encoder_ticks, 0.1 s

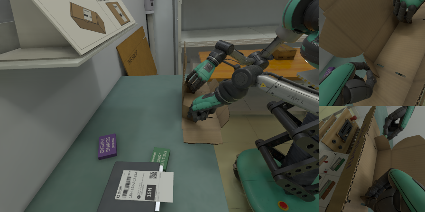R joints 29 25 -29 119 26 -70 -39, 534 -80 830, 54 -21 -82, 37 93 1, 0, tips 14 39 124, 22 50 125, 4 51 125, -12 52 120, -31 48 109. L joints 51 58 -47 114 59 -63 16, 518 179 831, -1 -1 -100, -86 52 0, 0, tips 33 -78 95, 28 -110 121, 5 -40 64, -10 -37 59, -22 -38 55. Torso joints 195. Base. Camera 604 647 1201, 11 -84 -54, -99 -9 -7
2374,2327,1720,3399,2343,1248,1604,0,14,39,124,22,50,125,4,51,125,-12,52,120,-31,48,109,2633,2708,1513,3347,2719,1337,2226,0,33,-78,95,28,-110,121,5,-40,64,-10,-37,59,-22,-38,55,195,0,0,2048

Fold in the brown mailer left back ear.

2375,2327,1725,3376,2358,1248,1601,0,21,74,105,19,31,115,5,41,120,-12,50,119,-27,48,109,2662,2665,1478,3365,2677,1304,2281,0,33,-78,95,29,-110,121,5,-40,64,-10,-37,59,-22,-38,55,192,0,0,2048
